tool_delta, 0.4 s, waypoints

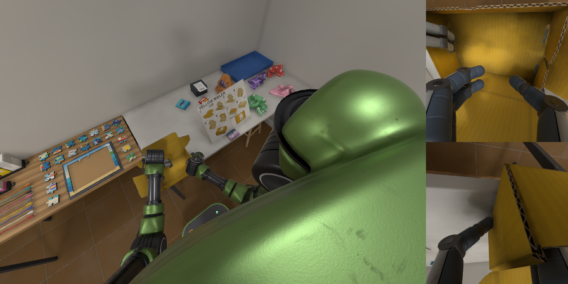R -146 902 386, -42 86 30, -64 -4 -77, 5, tips 0 -12 145, 12 13 145, -12 7 143. L -284 820 304, 16 94 32, -84 30 -46, 36, tips 0 27 145, 12 -26 146, -12 -26 147. Base. Camera 925, 0 86 50, 100 0 0

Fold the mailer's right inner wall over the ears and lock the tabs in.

R500500501500500499495t500519490i500498501m500479486 L492418534516517502501t500500500i500500500m500500500
